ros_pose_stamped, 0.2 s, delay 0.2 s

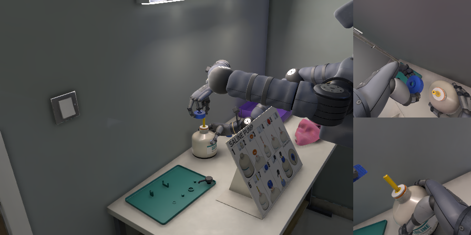R 646 99 85, 31 87 -39, 94 -33 0, 96, tips 14 -20 119, 21 109 122, 4 110 123, -12 108 121, -28 104 102. L 628 149 235, -1 0 -100, -44 -90 0, 45, tips 14 -17 124, 24 -76 125, 7 -76 125, -10 -42 56, -22 -41 51. Base. Camera -217 1121 775, 66 -64 -40, -71 -70 -6
right_pose: {position: {x: 0.6458, y: 0.0993, z: 0.0853}, orientation: {x: -0.682, y: -0.481, z: -0.450, w: 0.319}}
right_gripper: {position: 0.0960}
right_thumb: {thumb_x: 0.0142, thumb_y: -0.0195, thumb_z: 0.1186}
right_index: {index_x: 0.0214, index_y: 0.1093, index_z: 0.1219}
right_middle: {middle_x: 0.0039, middle_y: 0.1096, middle_z: 0.1229}
right_ring: {ring_x: -0.0122, ring_y: 0.1084, ring_z: 0.1209}
right_little: {little_x: -0.0281, little_y: 0.1040, little_z: 0.1022}
left_pose: {position: {x: 0.6282, y: 0.1488, z: 0.2353}, orientation: {x: -0.974, y: 0.228, z: 0.004, w: 0.000}}
left_gripper: {position: 0.0449}
left_thumb: {thumb_x: 0.0145, thumb_y: -0.0165, thumb_z: 0.1241}
left_index: {index_x: 0.0241, index_y: -0.0764, index_z: 0.1252}
left_middle: {middle_x: 0.0065, middle_y: -0.0765, middle_z: 0.1254}
left_ring: {ring_x: -0.0103, ring_y: -0.0420, ring_z: 0.0561}
left_little: {little_x: -0.0219, little_y: -0.0414, little_z: 0.0507}
base: {forward: 0.0000, left: 0.0000, turn_left: 0.000}

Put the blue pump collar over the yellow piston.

right_pose: {position: {x: 0.6488, y: 0.0974, z: 0.0848}, orientation: {x: -0.683, y: -0.479, z: -0.450, w: 0.319}}
right_thumb: {thumb_x: 0.0136, thumb_y: -0.0129, thumb_z: 0.1204}
right_index: {index_x: 0.0205, index_y: 0.1024, index_z: 0.1237}
right_middle: {middle_x: 0.0039, middle_y: 0.1076, middle_z: 0.1239}
right_ring: {ring_x: -0.0125, ring_y: 0.1051, ring_z: 0.1219}
right_little: {little_x: -0.0281, little_y: 0.1049, little_z: 0.1023}
left_pose: {position: {x: 0.6374, y: 0.1268, z: 0.2251}, orientation: {x: -0.977, y: 0.212, z: 0.001, w: 0.002}}
left_gripper: {position: 0.0300}
left_thumb: {thumb_x: 0.0158, thumb_y: -0.0288, thumb_z: 0.1223}
left_index: {index_x: 0.0229, index_y: -0.0703, index_z: 0.1245}
left_middle: {middle_x: 0.0064, middle_y: -0.0698, middle_z: 0.1241}
left_ring: {ring_x: -0.0106, ring_y: -0.0422, ring_z: 0.0558}
left_little: {little_x: -0.0215, little_y: -0.0414, little_z: 0.0506}
base: {forward: -0.0001, left: 0.0000, turn_left: 0.000}
